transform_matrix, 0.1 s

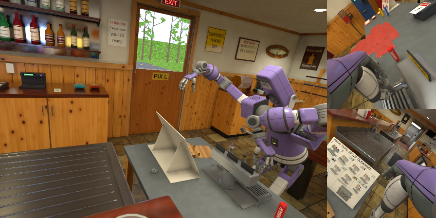R 523 -453 424, 12 7 -99, 98 12 12, 96, tips 15 -12 123, 21 106 124, 4 106 125, -13 107 122. L 466 187 181, 0 -1 -100, 4 -100 1, 23, tips 16 -24 124, 25 -63 126, 5 -62 125, -10 -41 61. Base. Camera 1318 645 670, -46 -83 -30, -89 45 12
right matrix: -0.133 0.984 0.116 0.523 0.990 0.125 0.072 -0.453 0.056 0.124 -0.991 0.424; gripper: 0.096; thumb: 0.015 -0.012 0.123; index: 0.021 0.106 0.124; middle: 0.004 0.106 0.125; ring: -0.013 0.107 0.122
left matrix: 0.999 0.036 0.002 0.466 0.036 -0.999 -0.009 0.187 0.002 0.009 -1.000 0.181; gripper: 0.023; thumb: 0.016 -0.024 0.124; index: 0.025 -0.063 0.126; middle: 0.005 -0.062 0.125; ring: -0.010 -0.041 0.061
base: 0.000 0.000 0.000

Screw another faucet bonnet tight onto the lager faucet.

right matrix: -0.133 0.984 0.115 0.523 0.990 0.125 0.071 -0.453 0.056 0.124 -0.991 0.424
left matrix: 0.877 -0.481 -0.002 0.469 -0.481 -0.877 -0.014 0.186 0.005 0.013 -1.000 0.182; gripper: 0.009; thumb: 0.018 -0.050 0.116; index: 0.022 -0.048 0.121; middle: 0.006 -0.051 0.120; ring: -0.010 -0.041 0.059
